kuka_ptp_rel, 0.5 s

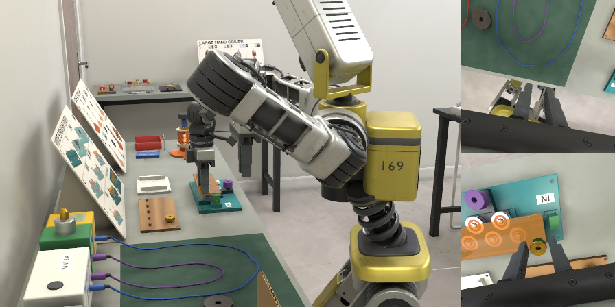R joints 102 49 -107 112 -85 80 38, 407 -192 881, -1 0 -100, -40 92 0, 34. L joints 132 37 -96 134 -52 82 -67, 243 98 1031, 0 0 -100, 35 -94 0, 21. Torso joints 348. Base. Camera 51 1285 1413, 18 -94 -28, -98 -18 -1

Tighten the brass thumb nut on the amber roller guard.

R: PTP_REL {A1 -0.69, A2 0.09, A3 0.58, A4 0.18, A5 -0.68, A6 0.18, A7 -60.86}
L: PTP_REL {A1 -0.09, A2 0.01, A3 -0.11, A4 0.18, A5 -0.19, A6 -0.17, A7 0.10}
SET_torso({t1 1.2})
